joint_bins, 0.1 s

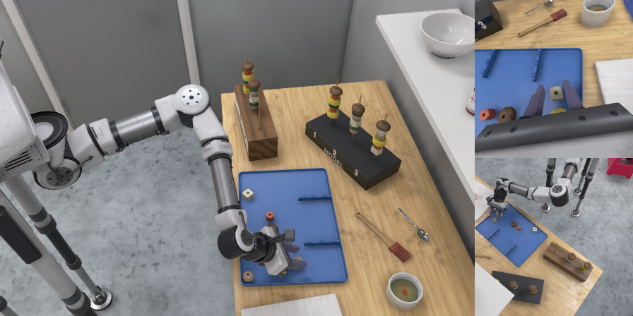R joints 4 98 109 108 134 80 -109, 659 -430 47, 68 -19 -71, -26 -97 0, 36. Torso joints 491. Base. Camera 277 -837 1044, 33 58 -74, 84 -54 -5

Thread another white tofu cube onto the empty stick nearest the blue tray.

129 126 130 127 130 127 127 84 128 128 128 128
